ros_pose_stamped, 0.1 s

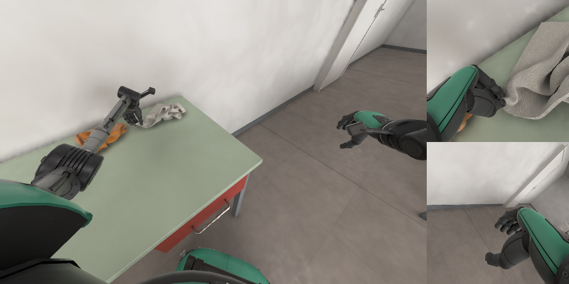R 567 -266 962, 34 1 -94, 94 1 34, 54, tips 15 13 124, 21 81 126, 4 81 125, -12 82 121, -28 83 109. L 587 592 830, -1 0 -100, -43 -90 0, 0, tips 15 -37 124, 21 -51 126, 3 -50 127, -13 -47 122, -28 -49 109. Base. Head 17 40. Camera 135 26 1297, 65 23 -73, 29 -96 -4
right_pose: {position: {x: 0.5674, y: -0.2658, z: 0.9622}, orientation: {x: 0.694, y: 0.699, z: 0.124, w: 0.121}}
right_gripper: {position: 0.0539}
right_thumb: {thumb_x: 0.0151, thumb_y: 0.0126, thumb_z: 0.1244}
right_index: {index_x: 0.0212, index_y: 0.0814, index_z: 0.1255}
right_middle: {middle_x: 0.0043, middle_y: 0.0815, middle_z: 0.1255}
right_ring: {ring_x: -0.0124, ring_y: 0.0821, ring_z: 0.1213}
right_little: {little_x: -0.0280, little_y: 0.0835, little_z: 0.1093}
left_pose: {position: {x: 0.5872, y: 0.5922, z: 0.8299}, orientation: {x: 0.975, y: -0.221, z: -0.005, w: 0.001}}
left_gripper: {position: 0.0000}
left_thumb: {thumb_x: 0.0151, thumb_y: -0.0368, thumb_z: 0.1244}
left_index: {index_x: 0.0209, index_y: -0.0510, index_z: 0.1257}
left_middle: {middle_x: 0.0030, middle_y: -0.0497, middle_z: 0.1267}
left_ring: {ring_x: -0.0128, ring_y: -0.0473, ring_z: 0.1218}
left_little: {little_x: -0.0275, little_y: -0.0491, little_z: 0.1093}
base: {forward: 0.0000, left: 0.0000, turn_left: 0.000}
head: {pan: 0.300, tilt: 0.699}

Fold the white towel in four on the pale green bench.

right_pose: {position: {x: 0.5669, y: -0.2666, z: 0.9623}, orientation: {x: 0.693, y: 0.700, z: 0.124, w: 0.121}}
right_thumb: {thumb_x: 0.0153, thumb_y: 0.0129, thumb_z: 0.1240}
right_index: {index_x: 0.0212, index_y: 0.0816, index_z: 0.1255}
right_middle: {middle_x: 0.0038, middle_y: 0.0818, middle_z: 0.1256}
left_pose: {position: {x: 0.5739, y: 0.5785, z: 0.8448}, orientation: {x: 0.974, y: -0.227, z: -0.005, w: 0.001}}
left_thumb: {thumb_x: 0.0217, thumb_y: -0.0797, thumb_z: 0.0990}
left_index: {index_x: 0.0188, index_y: -0.0265, index_z: 0.1125}
left_middle: {middle_x: 0.0056, middle_y: -0.0344, middle_z: 0.1177}
left_ring: {ring_x: -0.0128, ring_y: -0.0472, ring_z: 0.1217}
left_little: {little_x: -0.0280, little_y: -0.0486, little_z: 0.1091}
base: {forward: -0.0001, left: 0.0000, turn_left: 0.000}
